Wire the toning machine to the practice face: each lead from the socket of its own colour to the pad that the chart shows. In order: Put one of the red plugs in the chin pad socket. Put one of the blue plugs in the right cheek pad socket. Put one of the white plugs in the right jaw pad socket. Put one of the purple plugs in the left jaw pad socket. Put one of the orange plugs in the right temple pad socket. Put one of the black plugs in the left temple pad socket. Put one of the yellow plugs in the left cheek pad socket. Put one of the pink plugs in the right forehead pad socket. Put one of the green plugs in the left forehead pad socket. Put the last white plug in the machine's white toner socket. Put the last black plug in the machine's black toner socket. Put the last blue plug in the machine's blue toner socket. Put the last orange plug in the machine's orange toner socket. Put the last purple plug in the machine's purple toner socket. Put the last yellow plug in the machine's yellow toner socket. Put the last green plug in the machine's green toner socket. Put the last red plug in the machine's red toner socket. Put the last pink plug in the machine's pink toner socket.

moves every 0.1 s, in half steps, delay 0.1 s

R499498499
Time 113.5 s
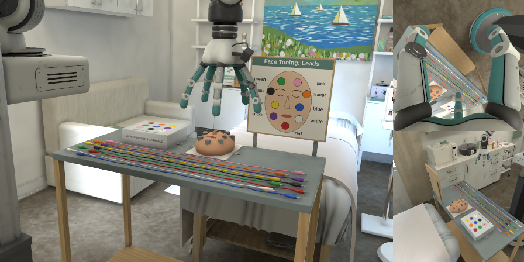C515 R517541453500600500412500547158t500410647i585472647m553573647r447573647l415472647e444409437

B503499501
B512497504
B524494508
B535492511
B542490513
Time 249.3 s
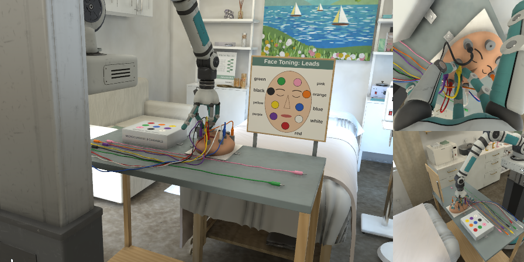C515 R510587584500600500587500451009t500488648i613463629m507511648r492510648l392465634e472450524

R500498497t500508494i496501504m495493494r505494495l498499498
Rt500513491i494502505m493490491r508491492l501500501
Ri494502505m492490492l504501503
Ri494502505l505502504
Rt500509495i494502505m495493496r505494496l505502504
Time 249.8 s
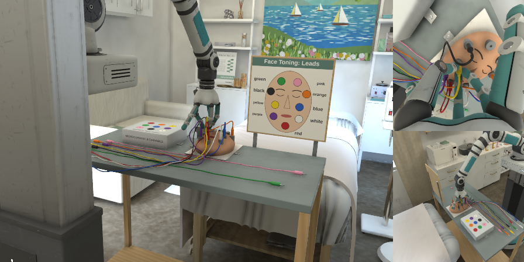C515 R510588584500600500587500451007t500489646i607465634m507510646r493509646l395466636e472451524

Ri494502505l506502504
Ri494502504
Rt500512493m493490493r507492494l502501502
Rt500518487m489485488r511486489l503501501
R500498497t500521485i496502502m487483486r512484487l503501502
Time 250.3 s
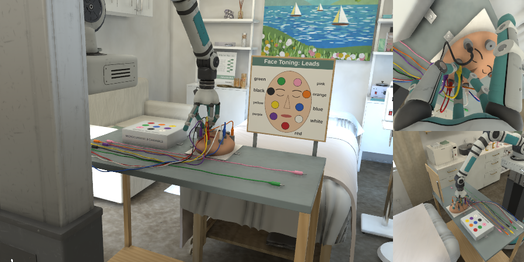C515 R510587584500600500587500451007t500489646i599468640m507510647r493509646l401468640e472450524

Rt500521485i495502503m487483486
R500498497i494502503l504501502
R500504497i494502503l503501501
R499510496l502501501
R497518494t500522484i497501501m487482485r512483486l503501501
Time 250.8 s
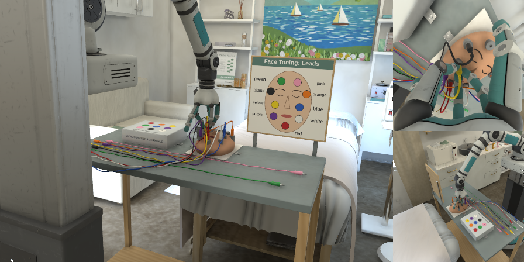C515 R510588584500600500587500451006t500490646i591470644m507510646r494509646l407470643e472451525

R497522494t500525481m486480483r514481483l504501502
R497526494t500527479m484478481r515479481
R497524494t500528477m483477479r516478480
Rm484477480
hold
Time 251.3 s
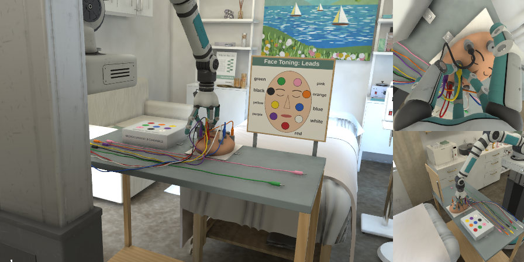C515 R510590584501600501587500451005t500490645i589471645m506510646r494508645l410471645e473452525

hold
R499508496
R500498497t500522484m487482486r512483486
R500498497t500508495m495493496r504494496
Rt500500499m500500499r501500500
Rt500500499m501500500r500501500
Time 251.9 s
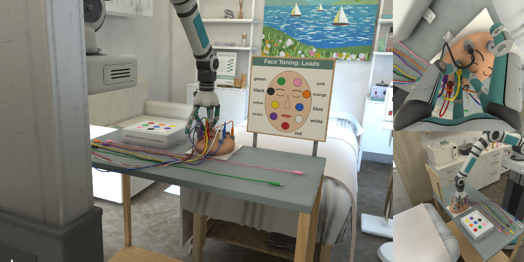C515 R510589584500600500587500451008t500488646i589471645m507510646r493509646l411471645e472452525

Rt500500499m500500499
Rm500500499r500501499
Rt500498500i502499499m501502500r498503500l498500499
Rt500495500i509497496m503504500r497505500l491497495
Rt500493501i513496493m503505501r497505501l487496492
Rt500496501i513496492m502503501l487496492
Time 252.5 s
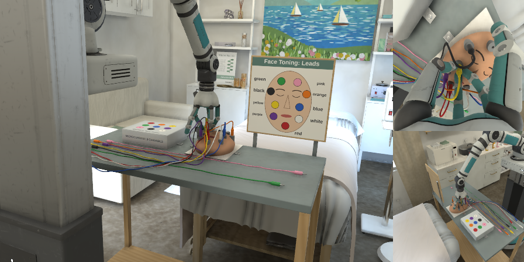C515 R510590583500600500587500451016t500484645i595469642m509513646r491513646l406469643e472452525

Ri512496491l488496491
Ri511496491l490497492
Rl492497493
Ri505498496
hold
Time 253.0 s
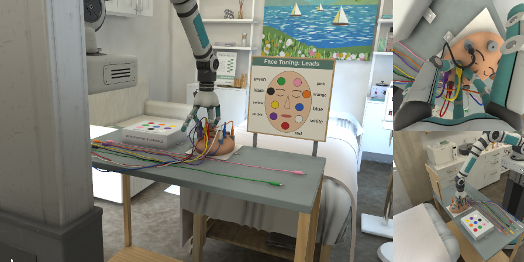C515 R510590583500600500587500451022t500481646i612464630m511516647r489515646l389464630e472452525

R499494499
R500478497
R501460496
R508438491500504500500
R519428483500514500500
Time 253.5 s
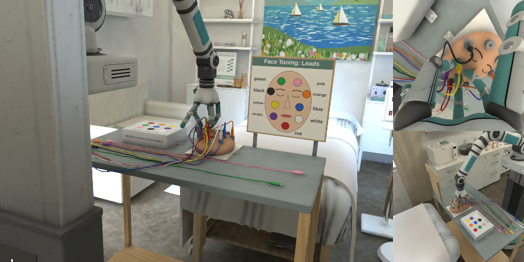C515 R510582583500600500587500450022t500481646i613463629m511516647r489515646l388463629e471446522

R545448462500532500500
R568478441500550500500
R586494428501562501500
R595498422501568501500
R596502418500570500500
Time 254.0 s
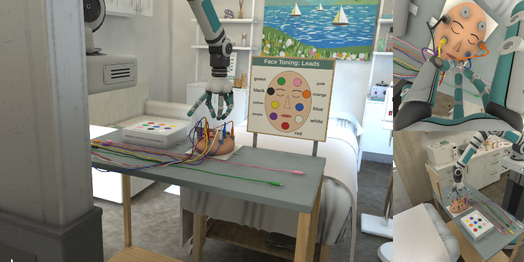C515 R526575570500600501560501420022t500481646i613463629m511516647r489515646l388463629e480442512

R596506418499568499500
R595514419499562499500
R592524422500556500500
R590534423500552500500
R589540425499548499500
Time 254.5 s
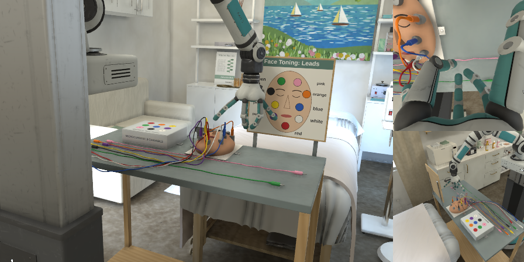C515 R552579548499600501504501400022t500481646i613463629m511516647r489515646l388463629e494449503

R586548428499542499500
R584554430499536499500
R578560433500532497500
R570558439501528499500
R550544454501520499500
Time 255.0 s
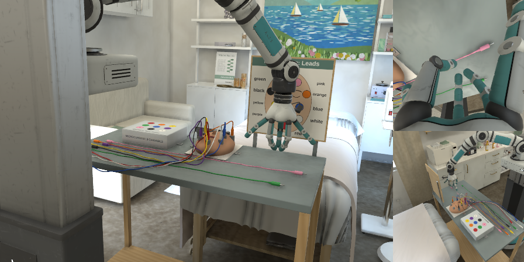C515 R577596528499600500466500406022t500481646i613463629m511516647r489515646l388463629e507468494

R532526470500512497500
R514510488
R503502497
R497498500500500500500
hold
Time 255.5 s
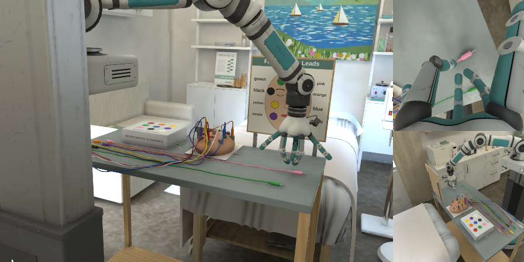C515 R582600524500600500461500408022t500481646i613463629m511516647r489515646l388463629e509473492

hold
hold
hold
R496496499
R494496500
hold
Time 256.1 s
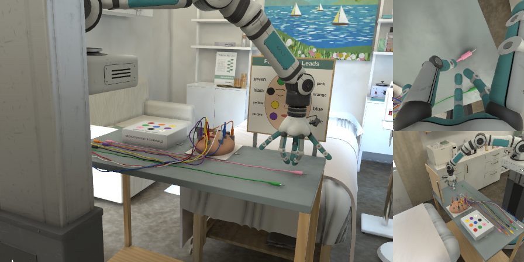C515 R582599524500600500461500408022t500481646i613463629m511516647r489515646l388463629e509473492

hold
hold
R511508494
R525520488
R525534488
R515540493
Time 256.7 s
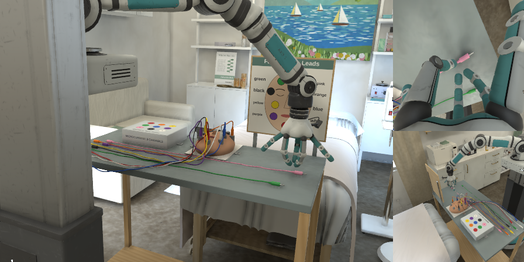C515 R586604523499600500461500408022t500481646i613463629m511516647r489515646l388463629e510480491

R506532497
R501518499
R499506499
R496502499
Rt500501500m500498500r501499500
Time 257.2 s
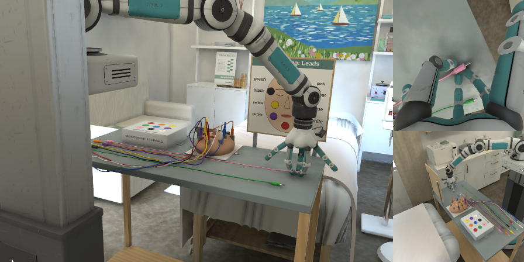C515 R587609522500600500461500408021t500481646i613463629m510515646r489515646l388463629e511486491

Rt500505500m498496500r503496500
hold
Rt500505500m498496500r503496500
Rt500505500m497496500r503496500
Rt500499500m497496500r501498500
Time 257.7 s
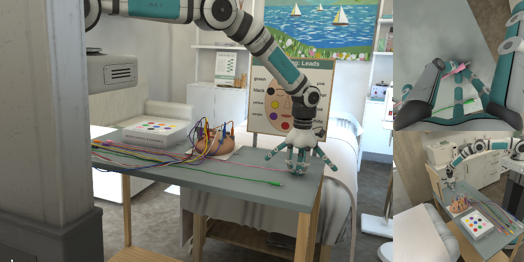C515 R587609522500600500461500408012t500486647i613463629m508512647r492511647l388463629e511486491

Rt500502499m499499499r501498499
Rt500506496i498501502m498497497r503496497l503501503
Rt500508496i494502505m498497497r503496497l506502505
Ri493503506l506502505
Ri494502505m497496498l506502505
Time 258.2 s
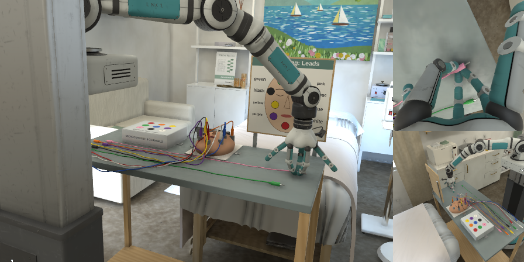C515 R587609523500600500461500408010t500487646i609465633m508510646r493510646l392465633e511486491

Ri494502505r503495498l506502505
Ri494502505l506502504
R496498499t500508496i494502504m497495497r503494497l506502504
R496482499t500509495m496494496r504493496l506502504
R494460500t500510495l507502504
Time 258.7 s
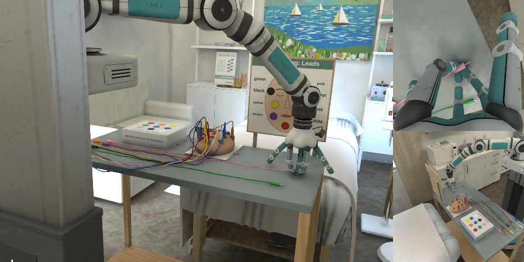C515 R587609522500600500461500408009t500487646i600468640m507510646r493510647l400467639e511485491

R479430507501500501500i496501503m495493496l507502504
R458412518503502503500i494502503r504493495l507502504
R433410530506504506500i496501502m496493496l505502503
R413420538507506507500i500500499
R403428543509506508500i498501501
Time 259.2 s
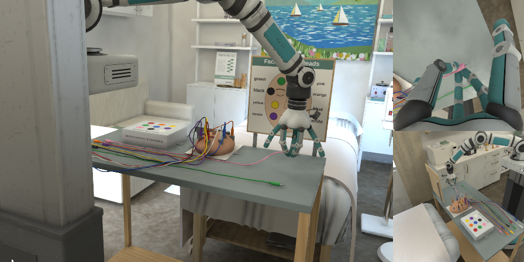C515 R574588529497600504458503409008t500488646i594469643m507510646r493510646l410471645e505459493

R400434546509508508500
R396442547509508508500i495501502r504493496
R392452549507510507500
R388462550507510507500
R385472550507512507500
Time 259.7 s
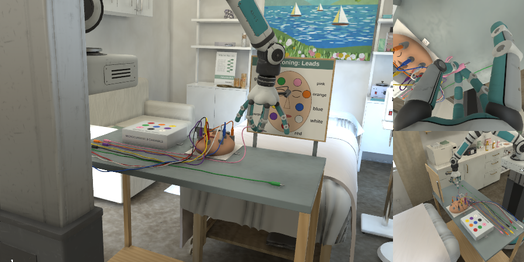C515 R545573542492599512451507413008t500488646i589471645m507510646r493510646l411471645e490438496

R385482553507512507500
R385492553506512506500
R384496552507514504500
R384498552507514504500
R386498552507514504500
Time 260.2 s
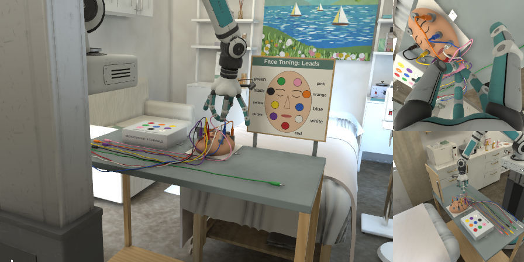C515 R517571556490598519441509420008t500488646i589471645m507510646r493510646l411471645e476429502

R386498552507512504500
R384498552507512504500
R386500552506514503500
R399520544504512504500
R417540537504508504500
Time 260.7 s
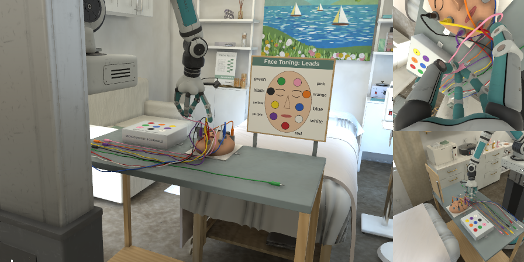C515 R484573572490596525430512429008t500488646i590470645m507510646r493510646l411471645e462426510

R444562524503504503500
R468574513
R483566506
R490546504
R494524500
